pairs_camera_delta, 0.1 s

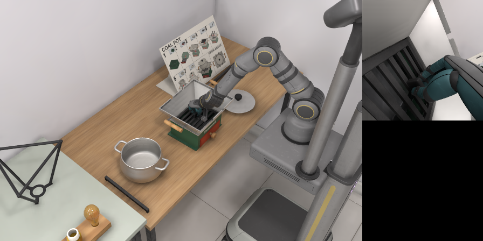R 71 -33 1808, 14 51 85, -82 -43 39, 5, tips 13 30 104, 18 48 105, 4 48 106. Base. Camera 1396, 0 -69 -72

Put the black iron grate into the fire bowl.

position x=+0 y=+0 z=+0 rotation rx=-0.1 ry=+0.0 rz=-0.1 grip=+2 thumb thumb_x=+0 thumb_y=-2 thumb_z=+0 index index_x=+0 index_y=+0 index_z=+0 middle middle_x=+0 middle_y=+2 middle_z=+0
